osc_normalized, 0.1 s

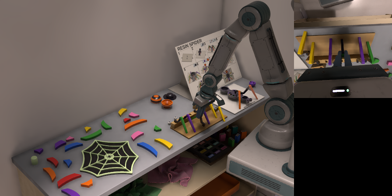R 438 -5 64, 24 -3 -97, 12 99 0, 8. Base. Camera -399 1453 1108, 54 -68 -50, -78 -62 0

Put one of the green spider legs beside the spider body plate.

[0.002, -0.002, 0.112, 0.005, 0.005, -0.035, 1.00, 0.000, 0.000, 0.000]
